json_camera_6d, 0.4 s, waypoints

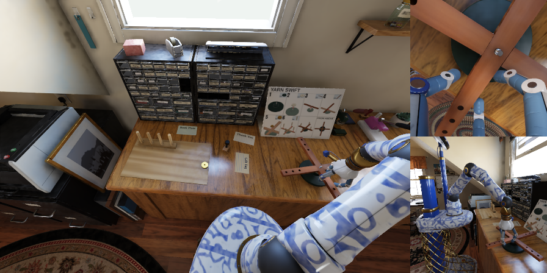R 593 202 762, -2 59 81, 99 -10 10, 56, tips 0 -40 147, 30 17 147, -29 17 146. Base. Camera 785, 0 -63 -78
{"arm": {"position": [0.593, 0.202, 0.762], "rotation": [-0.141, -0.799, 0.584, 0.990, -0.103, 0.098], "gripper": 0.056, "thumb": [0.000, -0.040, 0.147], "index": [0.030, 0.017, 0.147], "middle": [-0.029, 0.017, 0.146]}, "base": [0.000, 0.000, 0.000]}

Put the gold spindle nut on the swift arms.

{"arm": {"position": [0.590, 0.182, 0.737], "rotation": [-0.146, -0.799, 0.584, 0.989, -0.107, 0.101], "gripper": 0.049, "thumb": [0.000, -0.032, 0.135], "index": [0.029, 0.017, 0.137], "middle": [-0.029, 0.017, 0.136]}, "base": [0.000, 0.000, 0.000]}
